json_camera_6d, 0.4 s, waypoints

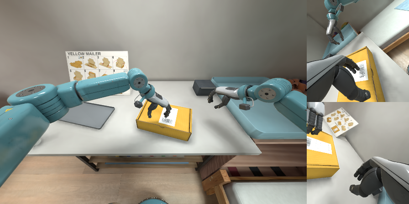R 319 8 541, -8 61 78, -42 -74 53, 24, tips 15 27 124, 21 67 126, 4 66 125. L 24 67 516, -11 75 65, -98 4 -21, 66, tips 16 -6 124, 22 -87 125, 3 -88 125. Base. Head 0 42. Camera 1429, 0 -74 -67
{"right": {"position": [0.319, 0.008, 0.541], "rotation": [-0.905, 0.284, -0.318, -0.418, -0.736, 0.533], "gripper": 0.024, "thumb": [0.015, 0.027, 0.124], "index": [0.021, 0.067, 0.126], "middle": [0.004, 0.066, 0.125]}, "left": {"position": [0.024, 0.067, 0.516], "rotation": [0.183, 0.660, -0.729, -0.977, 0.042, -0.207], "gripper": 0.066, "thumb": [0.016, -0.006, 0.124], "index": [0.022, -0.087, 0.125], "middle": [0.003, -0.088, 0.125]}, "base": [0.000, 0.000, 0.000], "head": [-0.001, 0.734]}

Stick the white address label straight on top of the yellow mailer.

{"right": {"position": [0.318, 0.008, 0.541], "rotation": [-0.905, 0.284, -0.317, -0.418, -0.736, 0.533], "gripper": 0.024, "thumb": [0.015, 0.027, 0.124], "index": [0.021, 0.067, 0.126], "middle": [0.004, 0.066, 0.125]}, "left": {"position": [-0.058, 0.044, 0.502], "rotation": [0.239, 0.650, -0.721, -0.969, 0.115, -0.217], "gripper": 0.066, "thumb": [0.016, -0.006, 0.124], "index": [0.021, -0.087, 0.125], "middle": [0.004, -0.087, 0.125]}, "base": [0.000, 0.000, 0.000], "head": [0.001, 0.735]}
